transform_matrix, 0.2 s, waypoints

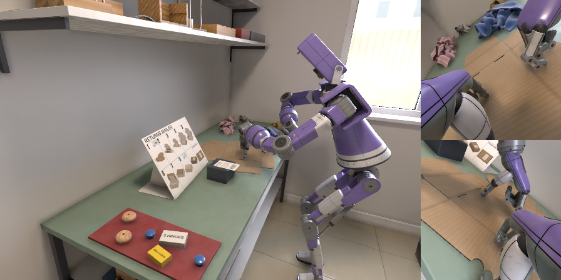R 370 -71 800, 9 8 -99, 95 29 11, 31, tips 16 15 107, 16 78 108, 6 44 74, -10 40 66. L 516 -9 813, 2 -2 -100, -17 99 -2, 70, tips 9 13 121, 16 -102 125, 6 -44 75, -10 -40 66. Base. Camera 309 1420 1410, 28 -90 -34, -95 -31 2
right matrix: -0.297 0.951 0.087 0.370 0.953 0.290 0.083 -0.071 0.053 0.107 -0.993 0.800; gripper: 0.031; thumb: 0.016 0.015 0.107; index: 0.016 0.078 0.108; middle: 0.006 0.044 0.074; ring: -0.010 0.040 0.066
left matrix: -0.985 -0.169 0.021 0.516 -0.169 0.985 -0.018 -0.009 -0.017 -0.021 -1.000 0.813; gripper: 0.070; thumb: 0.009 0.013 0.121; index: 0.016 -0.102 0.125; middle: 0.006 -0.044 0.075; ring: -0.010 -0.040 0.066
base: 0.000 0.000 0.000

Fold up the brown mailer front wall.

right matrix: -0.293 0.950 0.103 0.381 0.955 0.286 0.082 -0.071 0.048 0.122 -0.991 0.798; gripper: 0.015; thumb: 0.012 0.024 0.104
left matrix: -0.988 -0.153 -0.001 0.512 -0.153 0.988 0.000 -0.007 0.001 0.000 -1.000 0.797; gripper: 0.055; thumb: 0.010 0.007 0.122; index: 0.021 -0.092 0.128
